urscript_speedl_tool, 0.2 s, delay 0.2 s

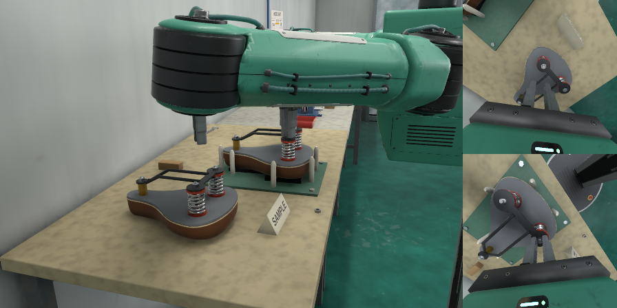R 140 270 1006, 0 100 0, 66 -1 -75, 12. L -75 227 830, 0 100 0, 29 0 -96, 17. Base. Camera 414, -1 31 95, 100 3 0

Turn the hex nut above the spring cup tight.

speedl(in_tool([0.004, 0.002, 0.000, 0.02, -0.04, 0.86]), a=5) # right
rq_move(255) # right
speedl(in_tool([0.000, 0.000, 0.000, 0.00, 0.00, 0.00]), a=5) # left
rq_move(215) # left
set_base([0.000, 0.000, 0.00])
